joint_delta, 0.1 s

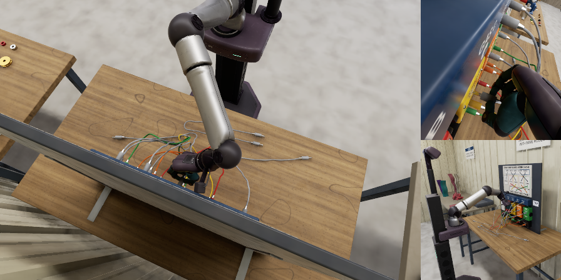R joints 2 66 52 57 94 -91 -36, 714 101 197, 33 -1 -95, -3 -100 0, 2, tips 18 34 106, 19 57 108, 6 45 63, -10 42 56, -22 42 51. Torso joints 700. Base. Camera 837 254 998, -34 -14 -93, -39 92 0

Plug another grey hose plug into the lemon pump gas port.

R494506498482498499490498t503521488i504481487m500500500r499500501l501499500 B500500500
